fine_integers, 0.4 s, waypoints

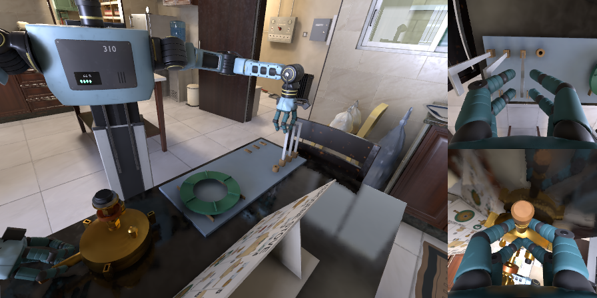R 494 -131 818, -5 78 -63, -88 -33 -34, 14, tips 18 -16 130, 19 15 130, -19 5 130, -19 -5 130. L 272 649 951, 6 3 -100, 36 -93 -1, 21, tips 18 19 131, 19 -19 131, -19 -19 131, -19 19 131. Base. Camera 892 78 1302, -78 37 -51, 40 92 5
49376,-13097,81829,-20138,11719,6230,1443,1804,-1609,13027,1857,1454,13030,-1857,533,13011,-1857,-494,13033,27198,64870,95139,-30694,-5669,-929,2110,1843,1874,13096,1857,-1856,13087,-1857,-1907,13090,-1857,1878,13078,0,0,0

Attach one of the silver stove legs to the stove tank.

49375,-13093,81831,-20138,11697,6238,0,1796,-317,12530,1957,-752,11929,-1857,-1597,11786,-1857,1671,11794,27251,64845,95109,-30702,-5648,-926,1068,1843,1374,13096,1857,-1310,13089,-1857,-1407,13089,-1857,1478,13078,-7,-10,-2
